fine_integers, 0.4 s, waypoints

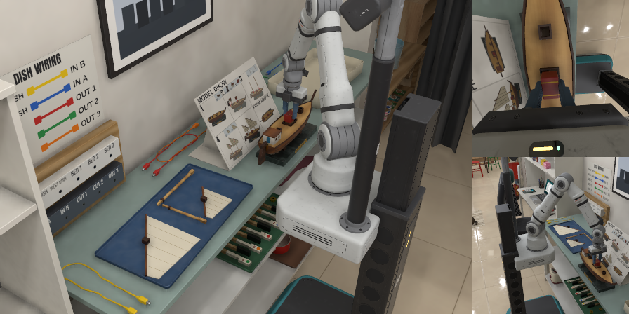R 387 -308 138, 0 0 -100, -100 -2 0, 29. Base. Camera -425 1306 1224, 45 -68 -58, -83 -55 0
38721,-30767,13809,22407,-21963,8,2870,0,0,0

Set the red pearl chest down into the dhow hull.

38735,-30776,13025,22407,-21962,5,1769,2,0,0
